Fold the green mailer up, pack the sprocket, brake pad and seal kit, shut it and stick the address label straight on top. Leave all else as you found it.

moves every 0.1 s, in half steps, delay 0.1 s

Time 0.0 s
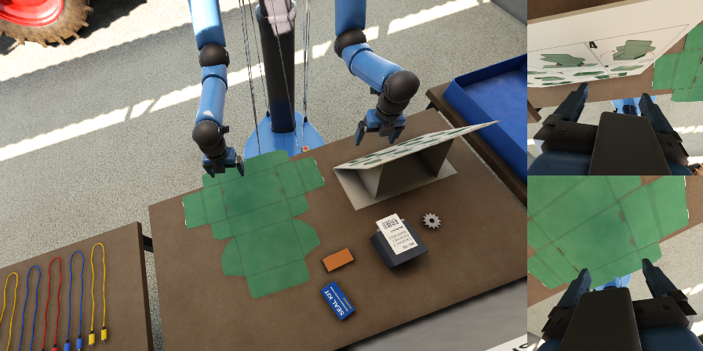C563 R450690349500600500400500498094e444636428 L572677368500600500400500498094e556642443

hold
B501497502
B504489507
B507477515
B511466522
L490498497 B514457527
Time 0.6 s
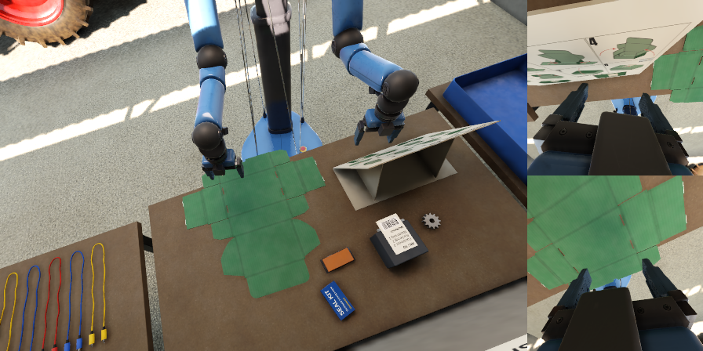C563 R449689346499600500400499495094e441636426 L571678369499600500400499495094e553642442

B517449532
R494502497 B520444536
B521441539
B522440540
B521440540
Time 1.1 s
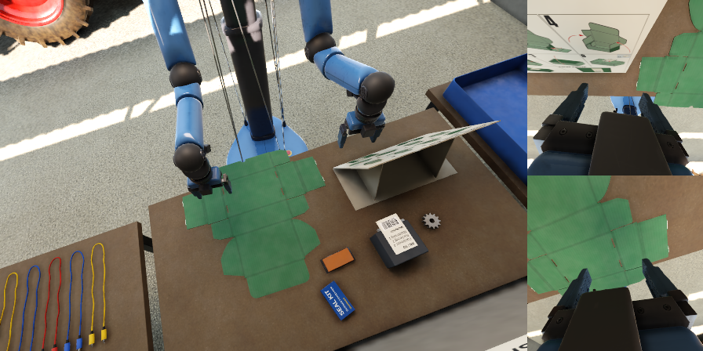C563 R439690327500600500402500480094e419636404 L556677367500600500402500480094e527642438

B520443538
B518447534
B516454530
B513462525
B509472519
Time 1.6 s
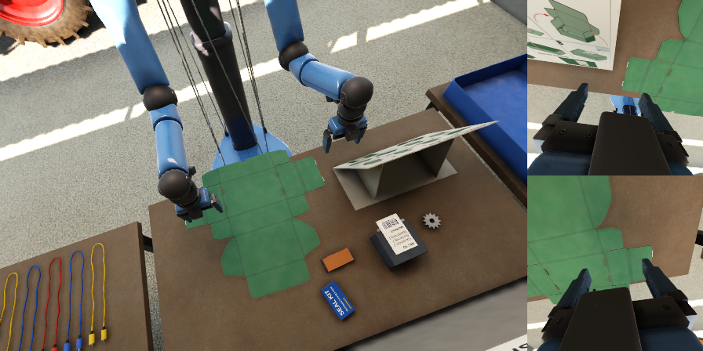C563 R434690311500600500405500469094e407636387 L545677365500600500405500469094e510642433

B505482512
hold
hold
hold
hold
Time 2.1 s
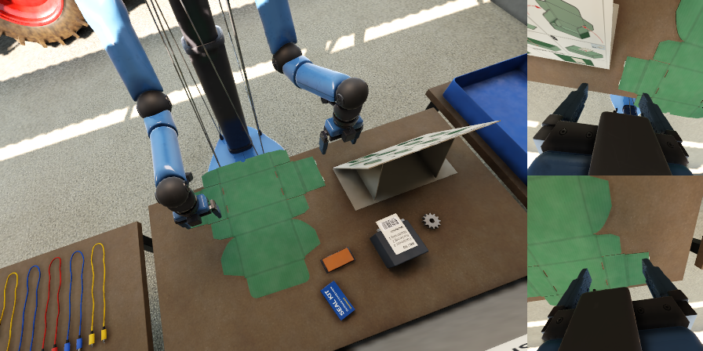C563 R433690308500600500406500466094e403636381 L543677365500600500406500466094e504642431

hold
hold
R489518491495476502476 L488518484496522489476 B500500500
R482532487489452506500 L480538471491542481500
R479538488486444507500 L478544471488550477500
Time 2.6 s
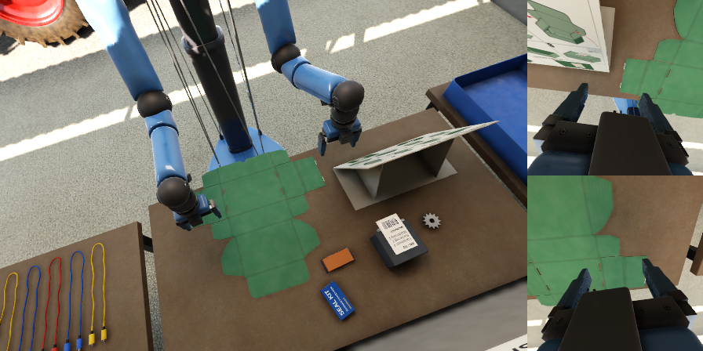C563 R432693306499600497411498455094e402636382 L542680363505600498403504477094e503643431

R482536487484444506500 L479544469488550477500
R480536487484444506500 L476544465488550477500
R481538485484442506500 L476542465488550477500
R481538483486444507500 L479544464488550477500
R482538486485444509500 L481544463488550477500
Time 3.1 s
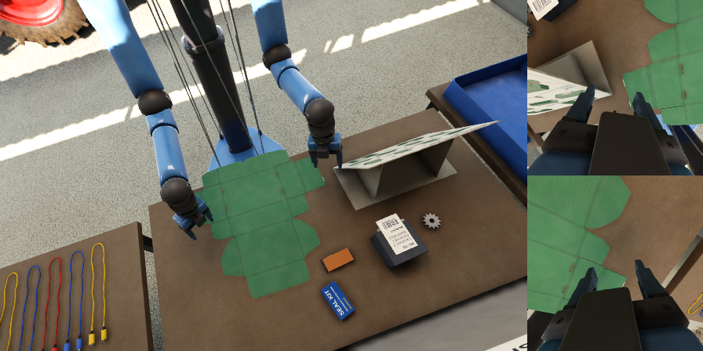C563 R427703303498598482448484416070e399640387 L536692354521596480406525522070e495647438

R482538486483444508500 L487542466488550477500
R484536486484444506500 L490544467488550477500
R483536488486442507500 L494544464488550477500
R483536488486442507500 L496542465488550477500
R482538486486444507500 L497542463488550477500
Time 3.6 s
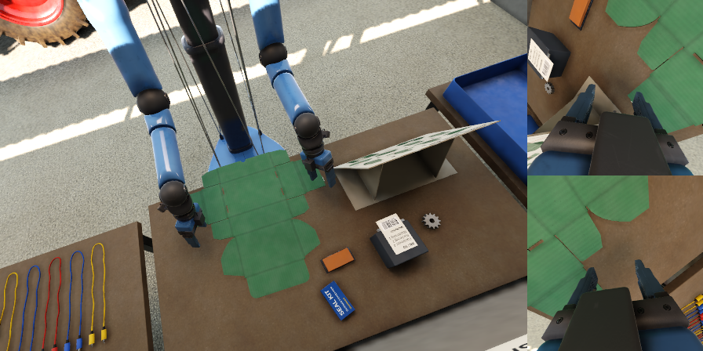C563 R422714299505595470499470405070e396642391 L533705344526587459434547558070e492648443

R484534486486448507500 L497544463488548477500
R491520491492468503500 L497542463488548477500
L497540468487546479500
R500498500497498501500 L499524482492528488500
L502506496497510497500
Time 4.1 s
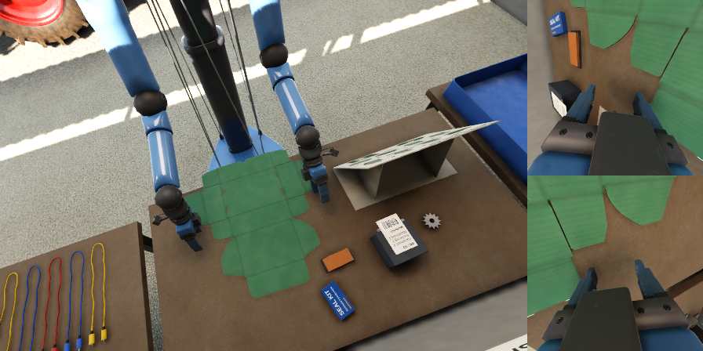C563 R420720296511593464529463412070e393643392 L531717334521577439476564573070e493648442

R501498503500500500500
hold
R499502502 L500502500
R498516505 L500516504
R497528512501502498500 L497530512
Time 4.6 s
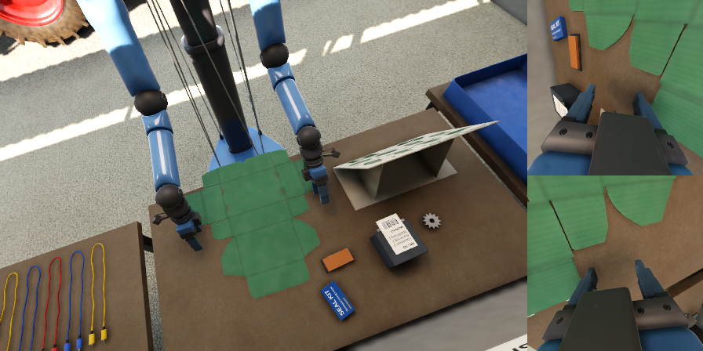C563 R420720297511593464529462412070e393643392 L532717334520576439477565573070e493648442

R493522525 L492526527504498502500
R488512543502500501500 L485516544511498505500
R480504559504496502500 L478512565526498510500
R476500568504494502500 L471514581542496514500
R478496558504496502500 L475510572542496514500
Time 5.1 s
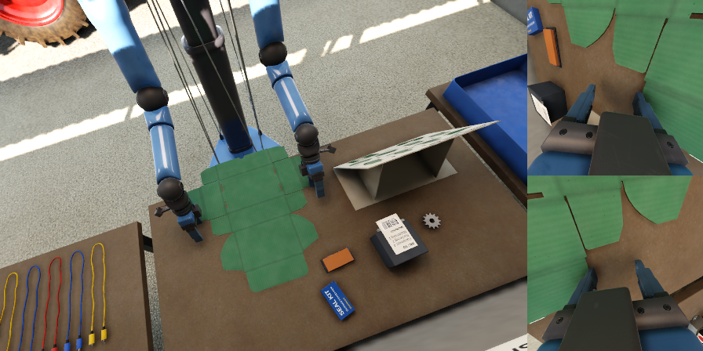C563 R416724308512593466530464411070e391646400 L528723346517585451472552581070e491649446

R486490537 L479500548532496512500
R497480512504498495500 L472488525521498507500
R506476496505498489500 L453482512514500504500
R509480491505496485500 L421492520515500507500
R507486494505496478500 L394502532518500508500
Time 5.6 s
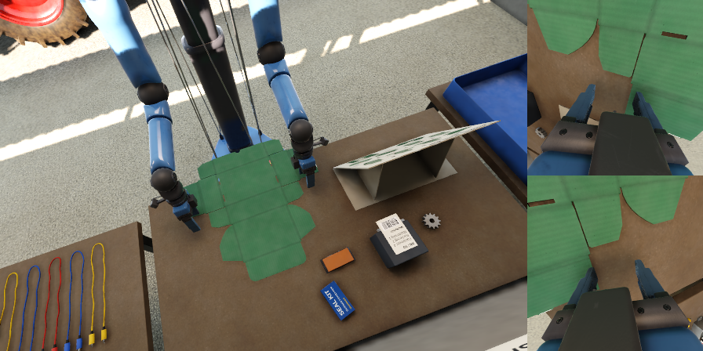C563 R415720313519594470530466411070e387649408 L515721357510596474467528590070e489650449

R508488497506496476500 L384506540521500507500
R508490497506496476500 L382506539521500507500
R511490496507496475500 L382508539520500509500
R511490496507496475500 L385508536520500509500
R509490495506496476500 L398514531518500508500
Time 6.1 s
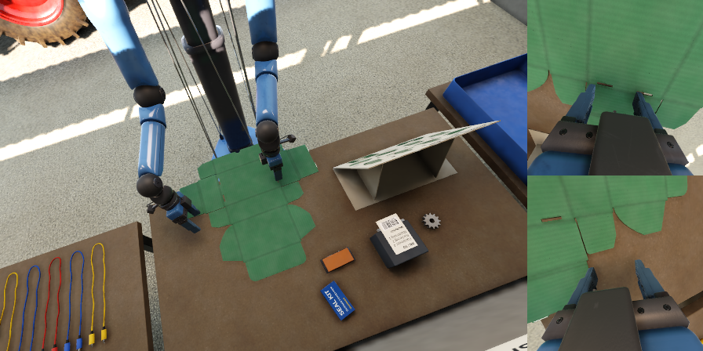C563 R417717313539589476526464410070e386648405 L486723367504599491466510593070e485650451

R509490495506496476500 L419518525516500507500
R510488498506494476500 L451520516
R508488497504494476500 L482522505
R508488497504496476500 L500520500
R510490498506496476500 L503514499
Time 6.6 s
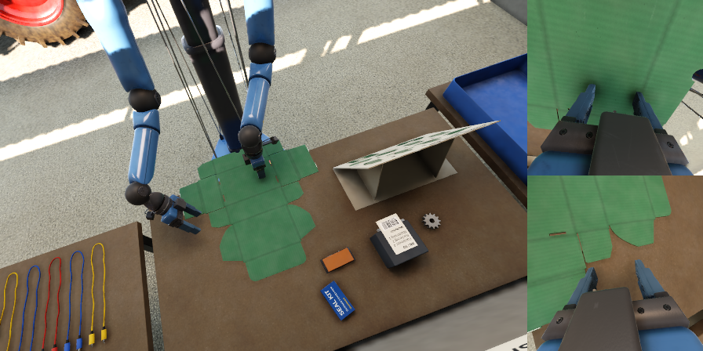C563 R420714311559578482522463410070e384647399 L472728372501600500465500594070e482650449

R505494498504498486500 L503512499
hold
R501502498
hold
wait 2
R502502496
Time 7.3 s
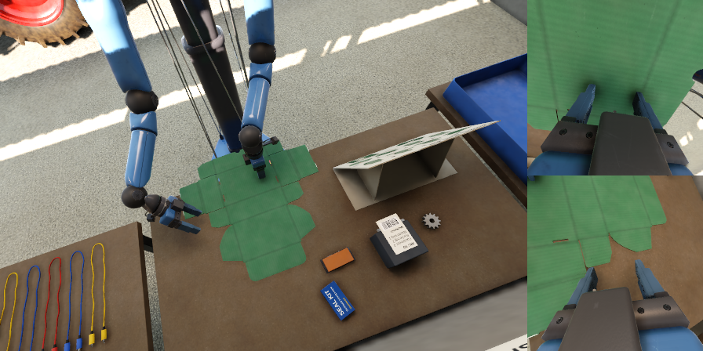C563 R420713311566574485520463409070e383645396 L472728372500600500465500594070e482650449

hold
hold
hold
R503496488503498499500 L503512499477500492500
R505492483 L503510499454500481500
R505492485 L503510499444500477500
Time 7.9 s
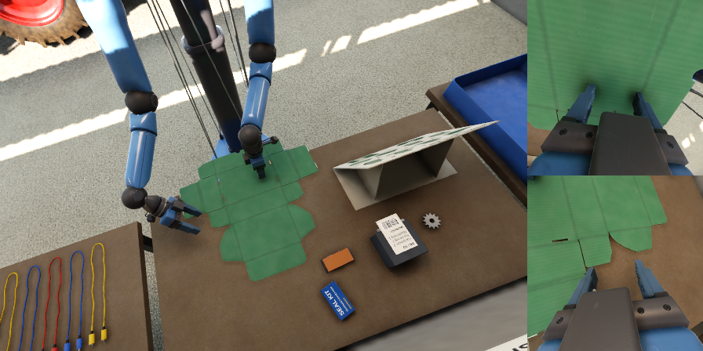C563 R421713310566573486520464409070e383645394 L472728372502600494465507594070e483650452

R505498494 L503508499445500480500
R514500498 L503510497455502484500
R523498503 L503510497470502489500
R521482512499500502500 L504512495485502493500
R516462518500500504500 L504512495
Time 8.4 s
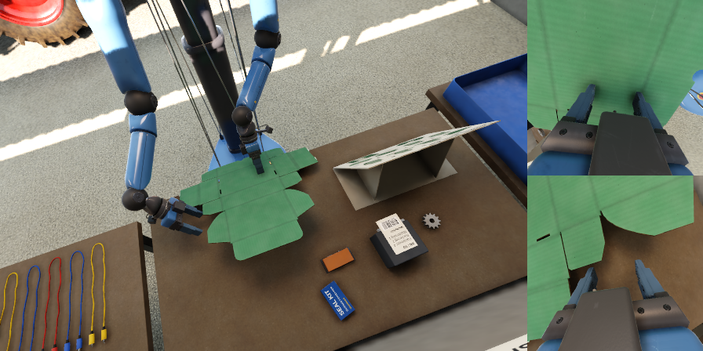C563 R424711310567573486520464409070e384644394 L471727373517586452470551581070e487651472

R516452523501500507500 L504514495506500501500
R523454521500500509500 L505514494514500504500
R543476511498502514500 L505516494526502510500
R561500501497504521500 L505518494538502513500
R567520497497504527500 L504516495540500513500
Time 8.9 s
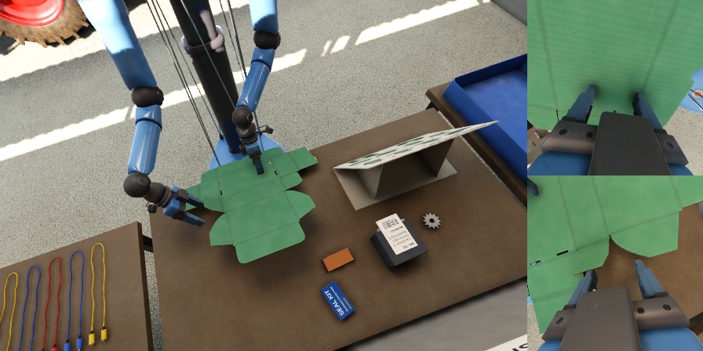C563 R430701315560579485523465409070e386647402 L471727372514591460468542585070e486651469

R566532494493504530500 L504516495536500514500
R562536499492504527500 L503516497530500511500
R558540506494504524500 L503516497526500510500
R556544512495504522500 L503516499521500507500
R553546513495504522500 L503514499515500505500
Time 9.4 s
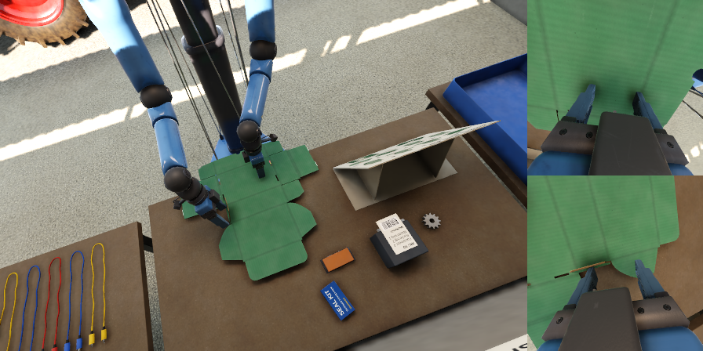C563 R448710315535591478529467410070e397646400 L472728372502600495466505594070e482650450

R546546514496504520500
R536546512497504516500
R523540508499502513500 L502512501500500500500
R514532504499500508500
hold
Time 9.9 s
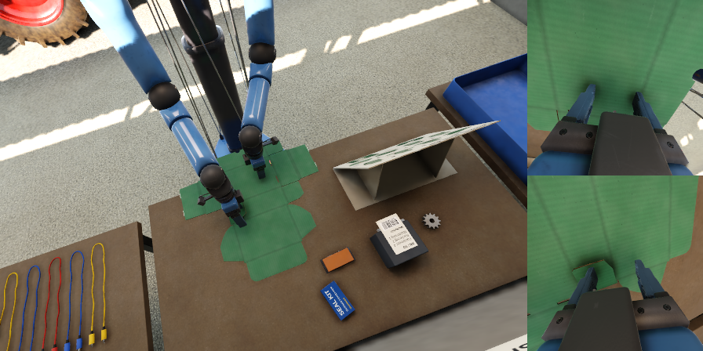C563 R458721318520595474531469410070e404643397 L472728372500600500466500594069e482650448

R501498503
R495474517 L502510501
R486456536 L502506501
R469464565498500495500 L503496499
R454484593495500491500 L503486497
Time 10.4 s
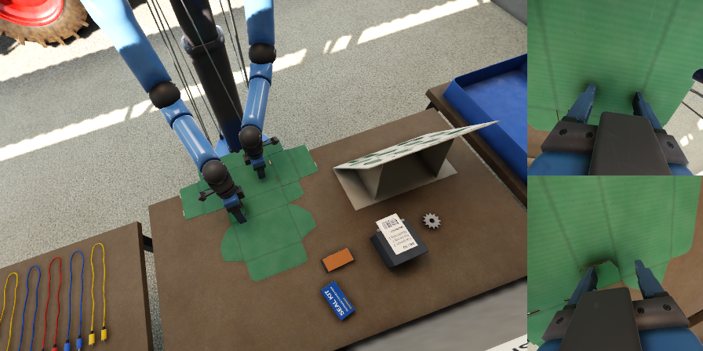C563 R457717323519595474532469410070e401646402 L472728372500600500466500594069e482650449

R446494607496500489500 L505482483
R445494609494500489500 L509488471
R445496609493498490500 L514494458
R448496606495498491500 L517500451
R448494606496500489500 L518502449500498500500
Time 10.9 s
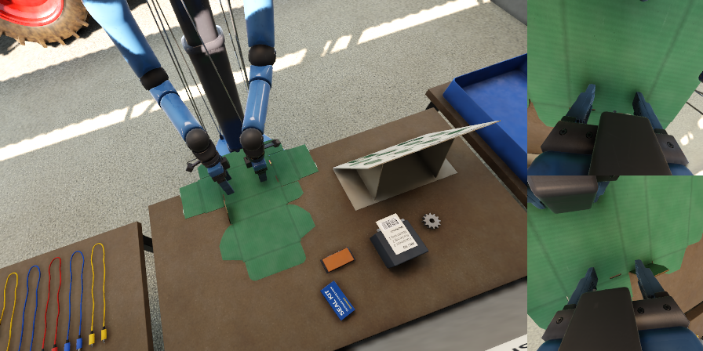C563 R444714350527591469529461412070e380651432 L474725366500600500466500594070e482649443

R448494606494500489500 L518502449
R448494608494498489500 L518502449
R449496604496498489500 L516502455
R456508588497500492500 L509506469
R467522564496500494500 L504512486
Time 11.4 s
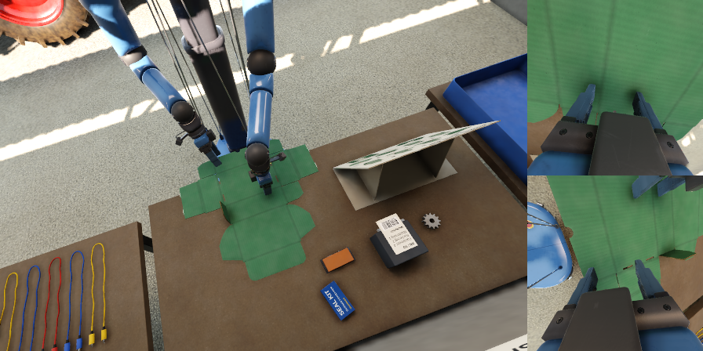C563 R429713382536586465525454415070e353640459 L479726351500600500465500594070e483643426

R483542534 L502516495
R496558509 L501516498
R503564497 L500516500
R502562495 L501520503
R502538495 L501522503
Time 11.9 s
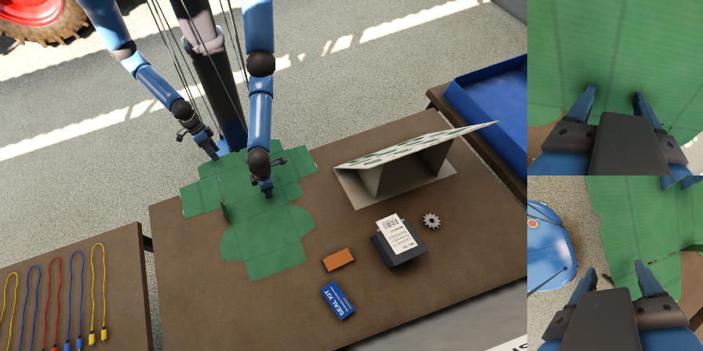C563 R426725388538585463524452416070e351640458 L479728350500600500465500594070e483642425

R500514496
hold
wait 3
R502500496
R502500495
hold
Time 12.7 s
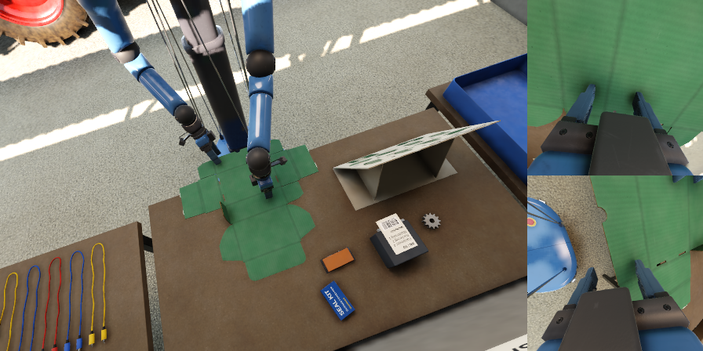C563 R426730388538585463525452416070e353641457 L479728350500600500465500594070e483642424

hold
hold
R514498469489502495500
R524492445482502492500
R520474454485502495500
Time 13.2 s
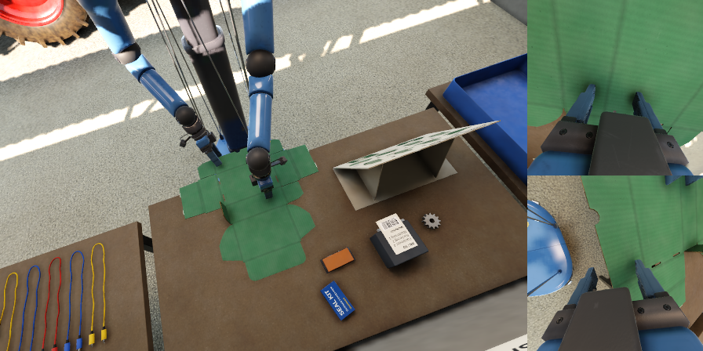C563 R428729384540582458523447418070e354642456 L479728350500600500465500594070e483642424

R511454474493502501500
R507442484497504507500
R512438477497504512500
R516442468501506518500
R521450459505506524500
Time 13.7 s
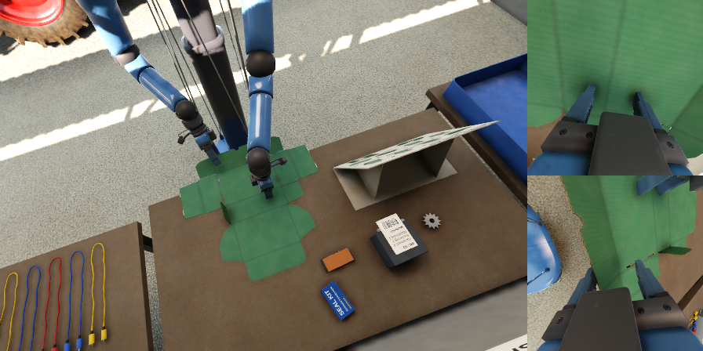C563 R430716378534582453525444421071e353642454 L479728350500600500465500594070e483642424

R525462450513506525500
R525474443520504524500
R526486442528502521500
R525496439531502518500
R526504437527502514500
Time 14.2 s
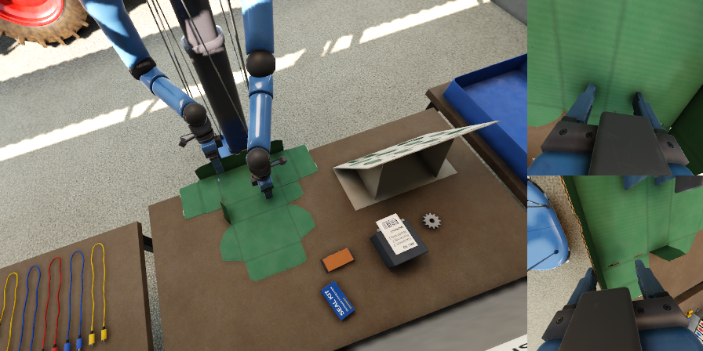C563 R435709365513594468532466412070e369649442 L479728350500600500464500593070e483642424

R525514439520500509500
R523526443515500505500
R520538445510500502500
R518548455507500503500
R514552464507502503500
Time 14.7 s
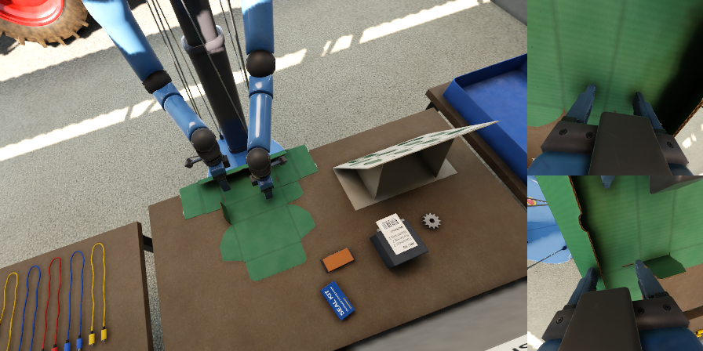C563 R441715351506598484534482408070e387651424 L479728350500600500464500593070e483642424

R510552474
R508556477500500500500
R506552481
R505542485
R500514496489500495500
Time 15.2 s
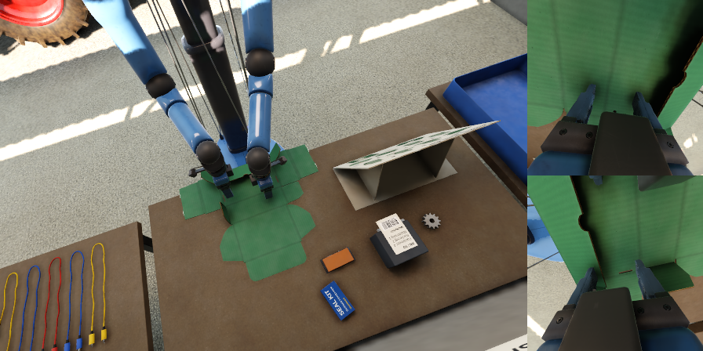C563 R442722347504599491534490407070e393650415 L479728350500600500465500594069e483641424

R493472516485500493500
R485450539483500494500
R476442559481500494500
R463458569473500488500
R451480570467500485500
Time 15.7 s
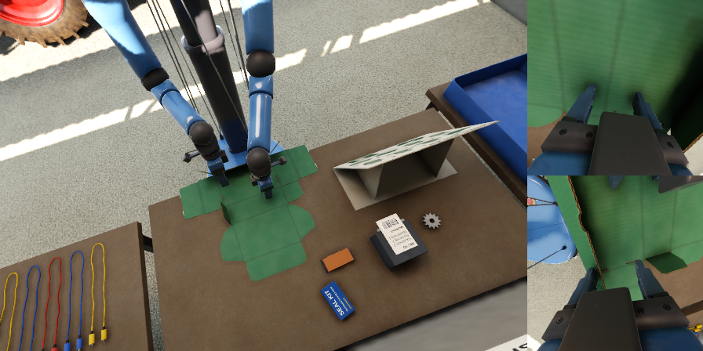C563 R438711357509597477533476409070e384651428 L479728350500600500465500594069e483642424

R439506554478500490500
R432530529
R428554505513500506500
R429562492527500512500
R456540491520500509500
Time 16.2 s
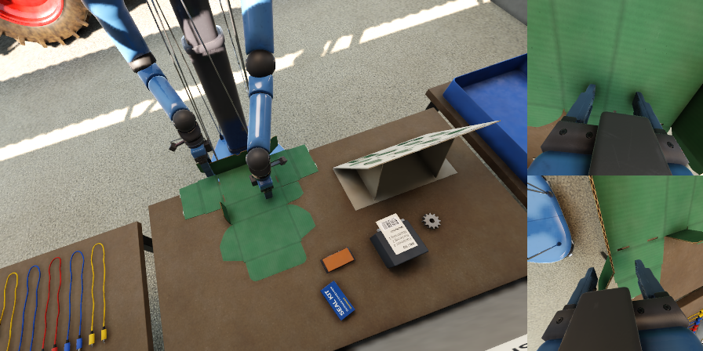C563 R418719367510596474533472410070e371648448 L479728350500600500465500594069e483642424

hold
hold
R501500498502500501500
hold
hold
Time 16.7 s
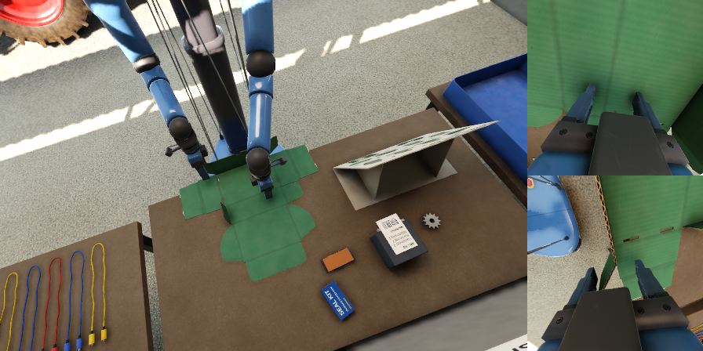C563 R416721367509597478533476409070e372648447 L479728350500600500465500594069e483642424

hold
R502502496
R502504496
hold
hold
R502502496
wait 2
R499496467
